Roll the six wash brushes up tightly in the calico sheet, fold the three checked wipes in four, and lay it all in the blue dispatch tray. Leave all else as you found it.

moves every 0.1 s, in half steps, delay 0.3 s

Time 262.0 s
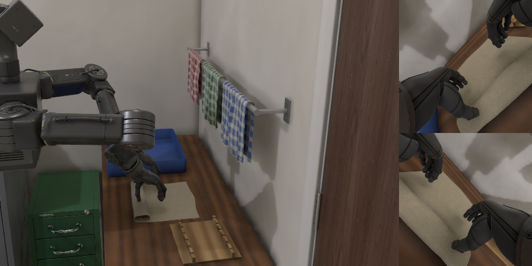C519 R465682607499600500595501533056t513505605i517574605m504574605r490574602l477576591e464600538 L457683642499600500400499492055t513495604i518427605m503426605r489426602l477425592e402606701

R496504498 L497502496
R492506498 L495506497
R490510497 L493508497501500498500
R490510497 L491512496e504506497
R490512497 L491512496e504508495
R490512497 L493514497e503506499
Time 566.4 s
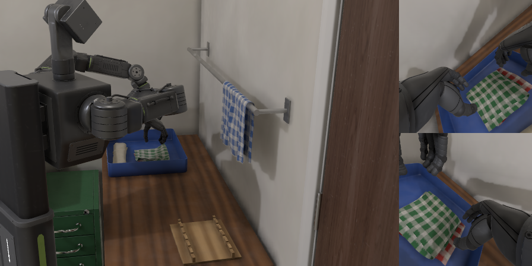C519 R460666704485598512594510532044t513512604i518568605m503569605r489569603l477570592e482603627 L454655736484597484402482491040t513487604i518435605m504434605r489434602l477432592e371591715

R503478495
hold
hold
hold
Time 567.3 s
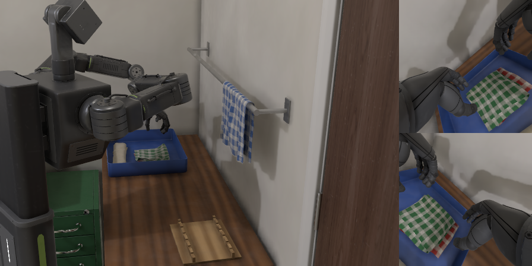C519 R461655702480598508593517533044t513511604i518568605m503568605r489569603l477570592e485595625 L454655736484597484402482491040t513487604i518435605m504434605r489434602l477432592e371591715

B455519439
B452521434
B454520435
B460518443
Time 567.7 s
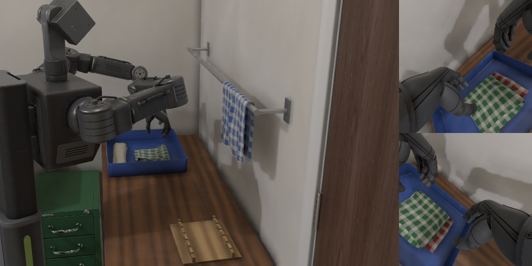C519 R463656693480598509595517525044t513511604i518568605m503568605r489569603l477570592e479595613 L458655728482597485402482500040t513487604i518435605m504434605r489434602l477432592e373591713

B469513456
B481508473
hold
hold
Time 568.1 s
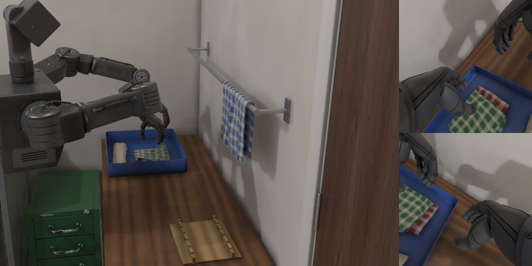C519 R460655672483598513598517507044t513511604i518568605m503568605r489569603l477570592e462595592 L462655707480597489403482518040t513487604i518435605m504434605r489434602l477432592e377592709

hold
hold
hold
hold
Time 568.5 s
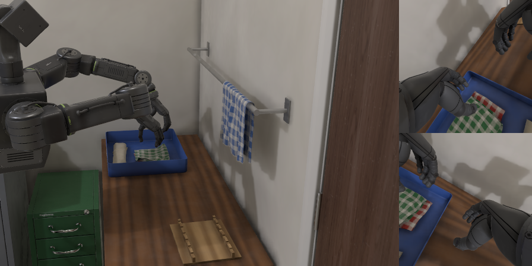C519 R459655668483598514599517502044t513511604i518568605m503568605r489569603l477570592e457595587 L463655702480597490404482523040t513487604i518435605m504434605r489434602l477432592e379592708

R497498496
hold
hold
hold
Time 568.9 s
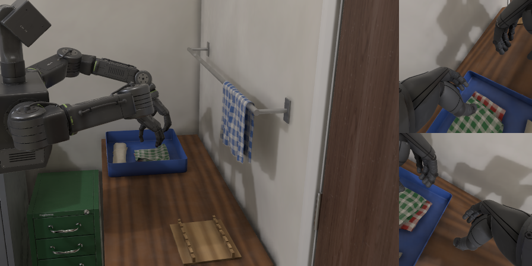C519 R459655668483598514599517502044t513511604i518568605m503568605r489569603l477570592e457595587 L463655702480597490404482523040t513487604i518435605m504434605r489434602l477432592e378591708

hold
R502494487501500498500 L501494489501500498500
R507490477500500496500 L504490478500498496500
R517482455501498494500e523476467 L512482457499496493500
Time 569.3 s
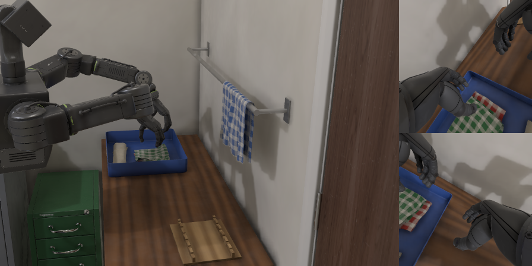C519 R459655668483598514599517502044t513511604i518568605m503568605r489569603l477570592e457595587 L463655702480597490404482523040t513487604i518435605m504434605r489434602l477432592e378591708

R525472434501496489500e530456446 L518472440501494489500t500501500
R535464413502496486500e531428431 L526462419500492487500
R541458397502496483500e522402422 L527458407500490482500
R543456388502496483500e511388417 L529454398498488481500
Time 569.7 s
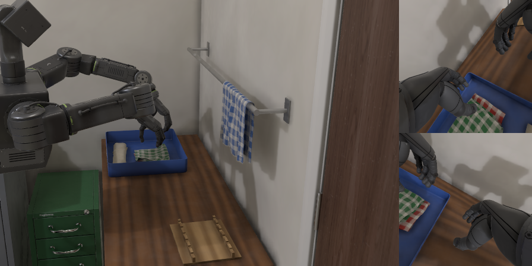C519 R460654665485598514599515502044t513511604i518568605m503568605r489569603l477570592e459594584 L464654700481598489404484522040t513487604i518435605m504434605r489434602l477432592e378591708

R544454386500496482500e508398410 L530454397499488479500i500499500r500499500l500499500
R545454384500496482500e509422402 L531454395498488481500
R544454386500496482500e503432402 L531456395498490481500
R547454385500496482500e493432399 L532454396498490481500
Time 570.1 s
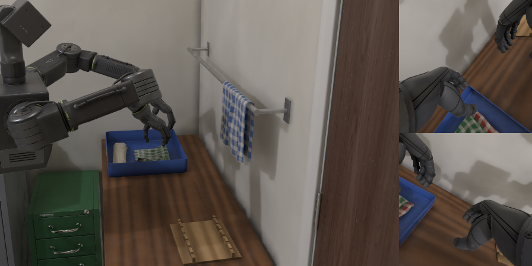C519 R467648650493599515600506505044t513511604i518568605m503568605r489569603l477570592e464580572 L469648686490599489402492516040t513487604i518435605m504434605r489434602l477432592e378586707

R544454386500496482500e490440395 L532454396499490479500m500499500
R544452386500496482500e491456389 L531454395499488479500
R544454386501496480500e493470381 L531454395499488479500
R544454386501496480500e488482377 L531456395498488481500
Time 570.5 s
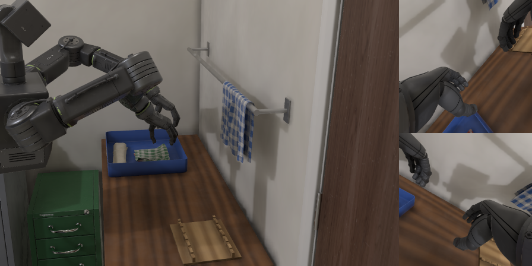C519 R475641632503599516600496508044t513511604i518568605m503568605r489569603l477570592e464567555 L475641670502599488401503510041t513487604i518434605m504434605r489433602l477432592e383579703

R546456387501496480500e483490374 L532454396496490480500t500501500r500499500
R545456388500496482500e477498372 L531456395496490480500
R543456388500496482500e470506368 L532454396497488479500
R542456389500496482500e471530362 L531456395499488479500
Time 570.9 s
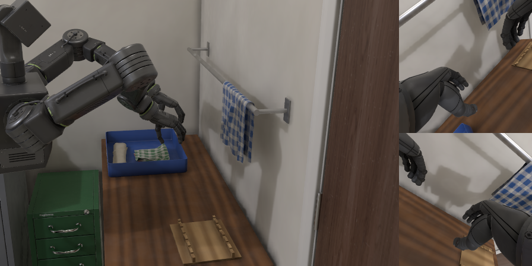C519 R483633614513598517598485510044t513511604i518568605m503568605r489569603l477570592e463560536 L481633653513598489401514504041t513487604i518434605m504433605r489433602l477432592e390573698

R542456389501496480500e469554356 L532456396499488479500i500499500l500499500
R542456389502496481500e466582355 L531456395498490481500
R543456388502496481500e457598359 L532456398498490481500
R543456388502496481500e448614368 L531456399499488479500
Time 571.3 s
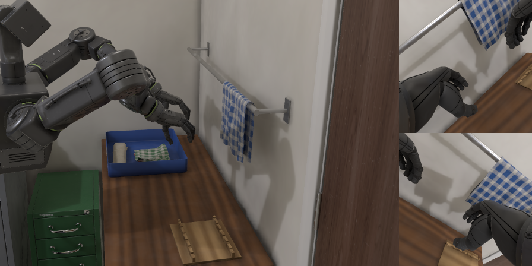C519 R491626595523596518596475513044t513511604i518568605m503568605r489569603l477570592e458561514 L487626636525596489403525497042t513488604i518434605m504433605r489433602l477432592e399570690

R543456388501496480500e440616385 L531454399499488479500m500499500
R545456388501496480500 L529454398499488479500
R544456390501496480500 L528456400499490479500
R541460397500496482500 L527460407498490481500
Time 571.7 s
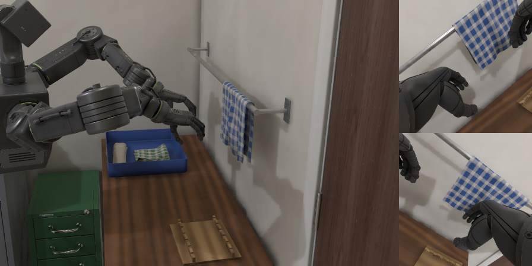C519 R499619577532593520592465515044t513511604i518568605m503568605r489569603l477570592e452576490 L493619619535593490407535491043t513488604i518433605m504433605r489433602l477431592e409568679

R534464410501496485500 L524464418497492483500e535496419
R527472431500498487500 L519472438498494486500
R515480454 L511480459498496490500
R507488477501500494500 L504488478
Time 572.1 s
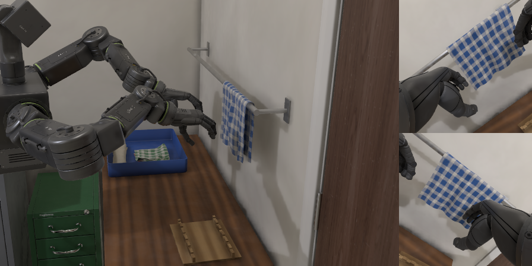C519 R506612559541589522588456517044t513511604i518568605m503568605r489569603l477570592e440592475 L498612603546588492412545485043t513488604i518433605m504432605r489433602l477431592e417567666

hold
R499496497
hold
hold
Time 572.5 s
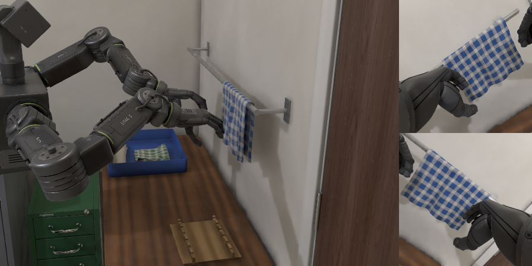C519 R510608550545586523585451518044t513511604i518568605m503568605r489569603l477570592e434599471 L501608594551586493415550482043t513488604i518433605m504432605r489433602l477431592e420566657

hold
hold
R496498503 L496498503
R495498506 L495498506
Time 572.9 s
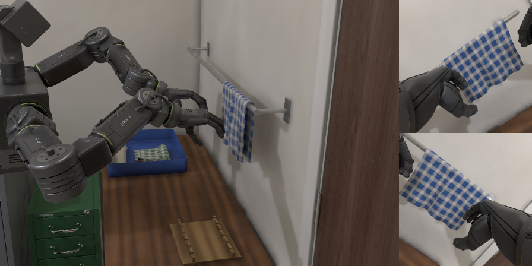C519 R511608549546586523585450518044t513511604i518568605m503568605r489569603l477570592e434600471 L502608593552585493415550482043t513488604i518433605m504432605r489433602l477431592e420566657

L497498507
hold
R496498503
hold
hold
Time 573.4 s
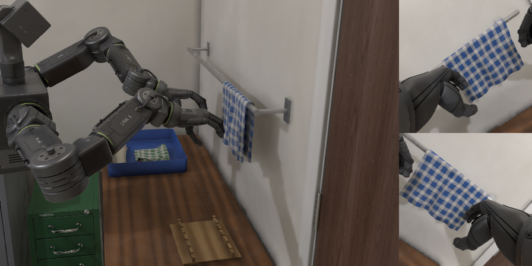C519 R511608550546586523585450518044t513511604i518568605m503568605r489569603l477570592e434600471 L501608594552585493415550482043t513488604i518433605m504432605r489433602l477431592e420566657

R499494502 L497494501501500498500
R501488503500500496500 L499490502502500496500
R505478503500500491500 L505480503502500492500
R509468504502500487500 L509470504503498488500
R513460504503500484500 L513460504503498484500
R517452506504500482500 L515452505505500480500
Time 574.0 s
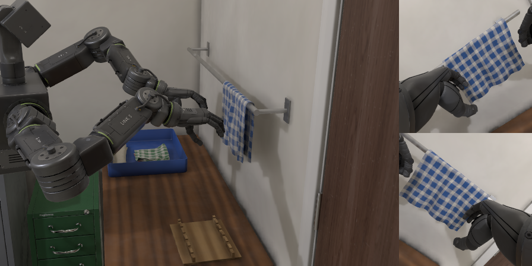C519 R511607550546586523585450518044t513511604i518568605m503568605r489569603l477570592e434599471 L502607594552585493415550482043t513488604i518433605m504432605r489433602l477431592e420566657

R518450504503500479500 L517450506503500479500e497488492
R519448507503500479500 L517448506504500478500
R519448507503500479500 L518448504504500478500
R520448505503500479500 L518448504504500478500
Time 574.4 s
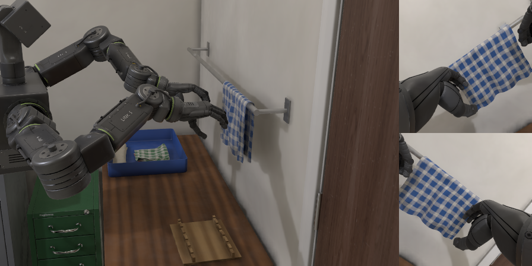C519 R513602550553581524580443517044t513511604i518568605m503568605r489569603l477570592e435598472 L504602595558581495420557483043t513488604i518433605m504432605r489433602l477431592e420565657

R520450505505500480500 L520450505505500480500
R520454505505500480500 L520454505504500482500
R519460507504500482500 L520460505504500482500
R519466507503500484500 L519466507503500484500e503500490
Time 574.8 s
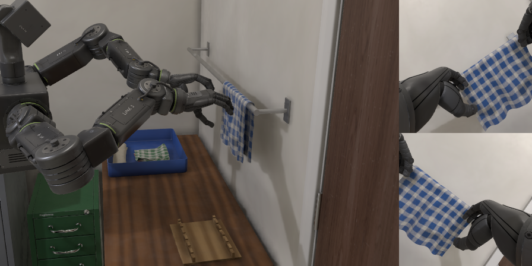C519 R517593551562575525573434516044t513511604i518568605m503568605r489569603l477570592e437596473 L508593596568573497427567485043t513488604i518433605m504432605r489433602l477431592e419563656

R520472505502500486500 L519474507502500486500e503500490
R522476506502500486500 L521478508502500486500
R522480506502500487500 L522482506502500487500
R523486507503500488500t500501500i500499500r500499500l500499500 L523486507501500489500t500499500l500501500e513522495
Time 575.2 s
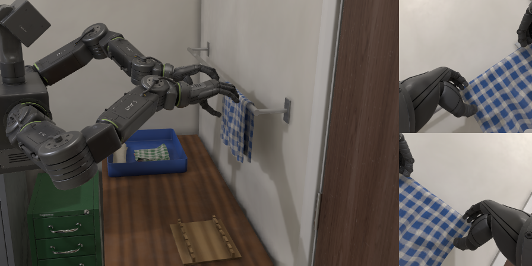C519 R521586552569567527566427514044t513511604i518568605m503568605r489569603l477570592e438594474 L512586596575566499434574486043t513488604i518433605m504432605r489433602l477431592e419563655

R523492507502500492500m500499500 L523492507502500492500t500500501i500501500m500501500e516528499
R525496508501500494500i500498500m500498500r500498500l500498500 L525498508501500494500t500499500m500502500r500501500l500501500e518534500
R525502508t500505500i500498500m500499500 L525502508t500495500i500502500m500501500e519534498
R523506507t500502500m500498500r500498500 L523506507t500498499m500502500r500502500l500502500e517534497
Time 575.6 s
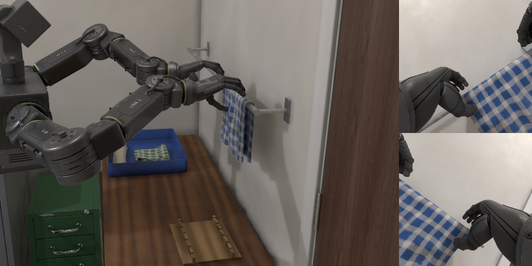C519 R526583553573562528561422513044t513511604i518568605m503568605r490568603l477570592e440592475 L516583597579561499439578487043t513488604i518433605m504432605r489433602l477431592e420564654

R522508506t500503500i500498500m500499500r500498500l500498500 L522508506t500497500m500501500r500502500e517534497
R518508504t500506500i500496500m500497500r500497500l500497500 L517508506t500493499i500504500m500502500r500503500l500503500e514532498
R513508504t500499500i500499500m500499500 L514508507t500501500i500500501m500500501e514532498
R511506505t500504500i500497500m500498500 L511506505t500497500i500502500m500501500r500502500e512528499
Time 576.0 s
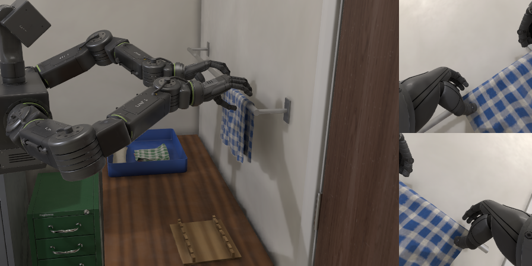C519 R530583554575560528559420513039t513515604i518566605m503566605r490566603l477568592e442591477 L521583598581559500441580487038t513485604i518434605m504434605r489434602l477432592e423569654

R507504503t500499500i500499500 L507504503t500502501i500501500m500502500e512526499
L504504502e509524500
R501500503t500498500i500501500 L501502503t500502500
hold
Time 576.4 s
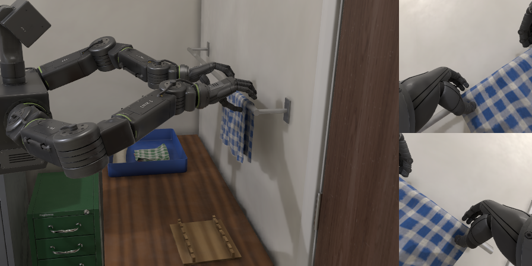C519 R534585554575560528559420513034t513517604i518563605m503564605r490564603l477565592e444590478 L524585599581559500441580488035t513483604i518436606m504435605r489436602l477435592e425573654

R497498501
hold
hold
hold
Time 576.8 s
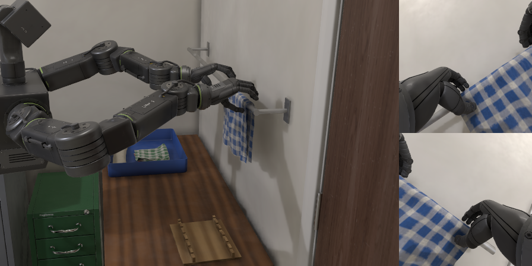C519 R535585555575560528559420513034t513516604i518563605m503563605r490564603l477565592e444590479 L525586599581559500441580488034t513484604i518437605m504437605r489437602l477435592e426576654

hold
hold
hold
hold
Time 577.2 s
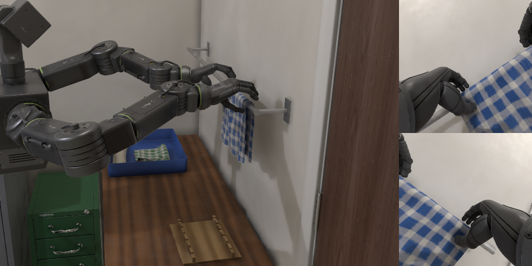C519 R535585555575560528559420513035t513516604i518563605m503563605r490564603l477565592e444590478 L525586599581559500441580488034t513484604i518437605m504437605r489437602l477435592e426576654

Rt500504500i500496500m500496500r500495500l500497500 Lt500496500i500504500m500504500r500504500l500504500
Rt500505500i500495500m500495500r500494500l500496500 Lt500495500i500505500m500505500r500505500l500505500
Ri500495500m500495500r500494500l500496500 Li500505500m500505500r500505500l500505500
Rt500504500i500495500m500495500r500494500l500496500 Lt500496500i500505500m500505500r500505500l500505500
